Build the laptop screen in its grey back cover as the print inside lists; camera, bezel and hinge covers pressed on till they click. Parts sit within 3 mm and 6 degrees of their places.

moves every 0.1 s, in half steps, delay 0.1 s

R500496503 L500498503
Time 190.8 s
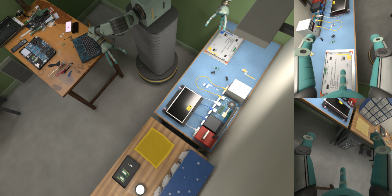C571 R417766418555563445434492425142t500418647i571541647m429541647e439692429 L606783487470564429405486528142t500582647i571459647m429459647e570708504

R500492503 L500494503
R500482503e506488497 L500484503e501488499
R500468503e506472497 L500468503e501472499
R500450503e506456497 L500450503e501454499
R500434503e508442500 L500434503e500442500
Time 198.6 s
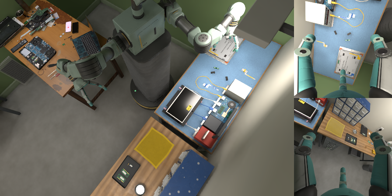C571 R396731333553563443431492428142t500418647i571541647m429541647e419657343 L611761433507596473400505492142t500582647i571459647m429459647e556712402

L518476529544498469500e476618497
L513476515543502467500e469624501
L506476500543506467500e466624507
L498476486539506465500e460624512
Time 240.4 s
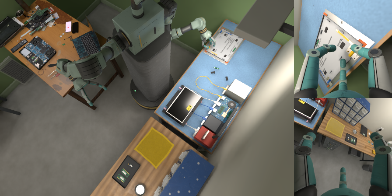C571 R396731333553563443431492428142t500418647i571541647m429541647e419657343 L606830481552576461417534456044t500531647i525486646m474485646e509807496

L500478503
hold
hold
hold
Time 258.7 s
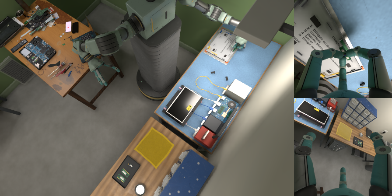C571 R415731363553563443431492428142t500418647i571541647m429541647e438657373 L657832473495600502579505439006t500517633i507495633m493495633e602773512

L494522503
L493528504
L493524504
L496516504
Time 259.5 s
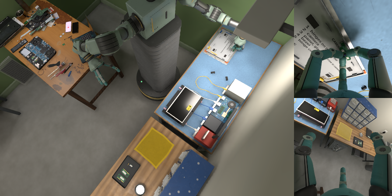C571 R415731363553563443431492428142t500418647i571541647m429541647e438657373 L657837474495600502579505439006t500517633i507495633m493495633e601774511

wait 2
L499502501
L499506501
L499514501
L497518500
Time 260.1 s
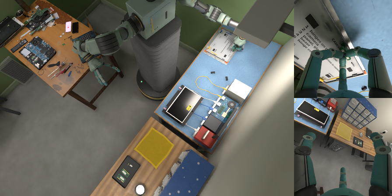C571 R415731363553563443431492428142t500418647i571541647m429541647e438657373 L657837474495600502579505440006t500517633i507495633m493495633e601774511

L499518501
L499516501
L499512501
L499510501
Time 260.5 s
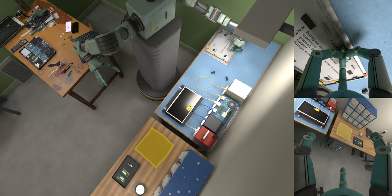C571 R415731363553563443431492428142t500418647i571541647m429541647e438657373 L657840474495600502579505439006t500517633i507495633m493495633e600775511

hold
hold
hold
hold
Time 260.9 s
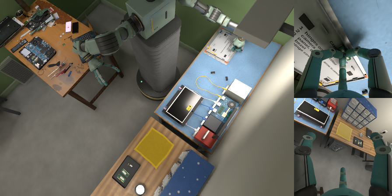C571 R415731363553563443431492428142t500418647i571541647m429541647e438657373 L657841474495600502579505439006t500517633i507495633m493495633e600775510

hold
Lt500497499i499502498m501502498
Lt500499499i504499499m496499499
L497502503t500501500i508497500m492497500
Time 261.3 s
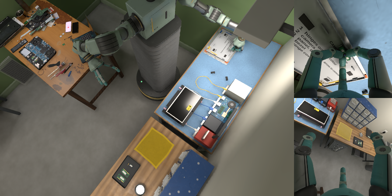C571 R415731363553563443431492428142t500418647i571541647m429541647e438657373 L657841474495600502579505439007t500517632i507495633m493495632e600775510

Li508497500m491497500
Li507497500m492497501
Lt500502502i503498501m497498501
Li501499500
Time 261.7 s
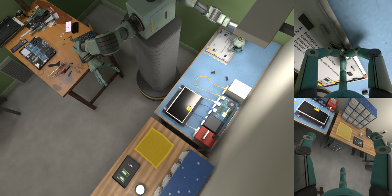C571 R415731363553563443431492428142t500418647i571541647m429541647e438657373 L657841474495600502579505439019t500516631i515491632m484491632e600775510

Lt500502502m501500500
L497496503t500502502
L499490501499500499500
L501480499496500496500t500502502
L506472497495500491500t500502502
L510472496492500488500t500501500
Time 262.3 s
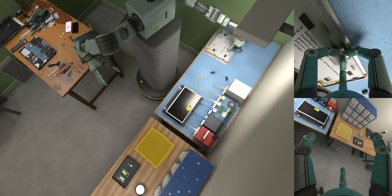C571 R415731363553563443431492428142t500418647i571541647m429541647e438657373 L657841474496600502579504439020t500518633i516491632m485491633e600775511

L510476494491500484500t500499499
L510484494490500485500
L509488492491502487500
L507494496494502490500
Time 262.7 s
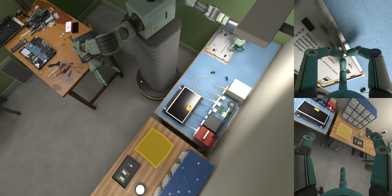C571 R415731363553563443431492428142t500418647i571541647m429541647e438657373 L659837473503600497579496439020t500518633i516491632m485491633e599776515

L504496496
hold
hold
hold
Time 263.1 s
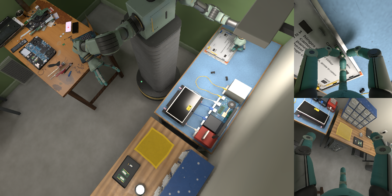C571 R415731363553563443431492428142t500418647i571541647m429541647e438657373 L660837472507600495579491439020t500518633i516491632m485491633e599777516

hold
L500510503
L500522503
L500526503
L500524500
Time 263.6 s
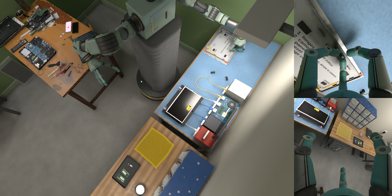C571 R415731363553563443431492428142t500418647i571541647m429541647e438657373 L660839472507600495579491439020t500518633i516491632m485491633e598777516

L499518499
L499516499
L497516500
L497522503i500500501
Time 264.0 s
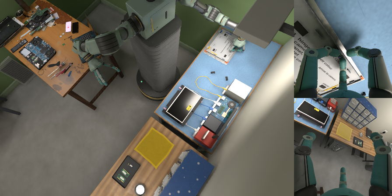C571 R415731363553563443431492428142t500418647i571541647m429541647e438657373 L660841471507600495579491439019t500518633i516491632m485491631e598777515

L497526503m499500502
L499530501
L497532500i500500503
L499534501m499500504
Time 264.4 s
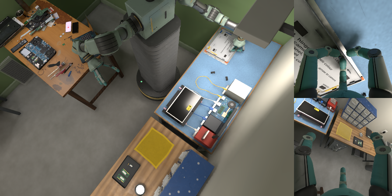C571 R414731363553563443431492428142t500418647i571541647m429541647e438657372 L660842472508600495579491439019t500518633i516491631m485491630e598777514

hold
Li499500504m499499505
Li500499505
Lm498499506
hold
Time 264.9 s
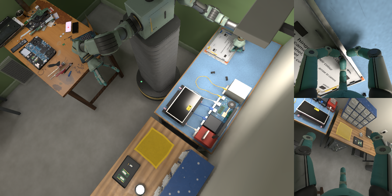C571 R414731363553562443431492428142t500418647i571541647m429541647e439657372 L661842472508600495579491439019t500518633i515491631m485491630e599776513

L496534501i500500506
Lm498500507
hold
L496534501
L497526500i501499505m498499506
L499514501
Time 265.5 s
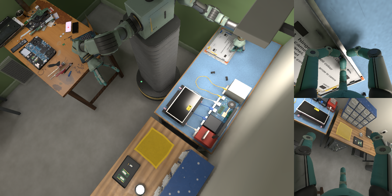C571 R414731363553562443431492428142t500418647i571541647m429541647e439657372 L661841472507600495579491439018t500518633i514492632m485491632e599776513

L499500501i503498506m497499507
L500488503
L498476504i504498504
L497466503i505498503m496500504
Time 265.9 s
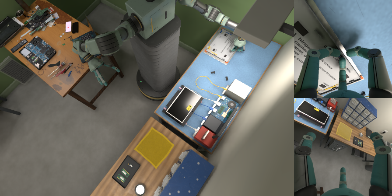C571 R415731362553563443431492428142t500418647i571541647m429541647e439657372 L661840471507600495579492439017t500518633i513491635m486490635e599776514

L496454504i503499500m496500501
L494444503i500500497m500501497e502496509
L494446503i498501496m502501495
L496456501
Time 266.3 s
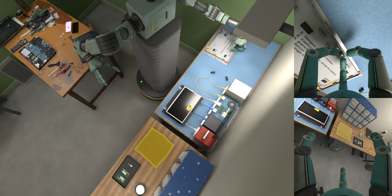C571 R415731363553563443431492428142t500418647i571541647m429541647e438657373 L661835472507600495579491439021t500518633i516490635m483491636e599776516

L499470501
L499480501i500500499
L499488501
hold
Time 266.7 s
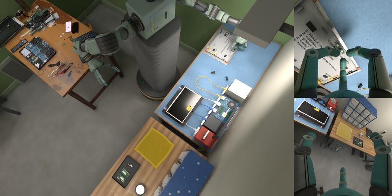C571 R415731363553563443431492428142t500418647i571541647m429541647e438657373 L660830472507600495579491439019t500518633i515491633m485492633e600775517

hold
hold
hold
hold
hold
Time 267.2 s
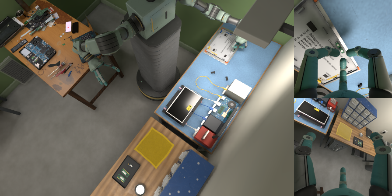C571 R415731363553563443431492428142t500418647i571541647m429541647e438657373 L660830472507600495579491439019t500518633i515491633m485492633e600775517

Lt500507506i507496506m493496506
Lt500524514i524486515m476486515
Lt500549516i540477516m460476516
Lt500551508i547473508m453473507
Lt500539500i535480500m465479499
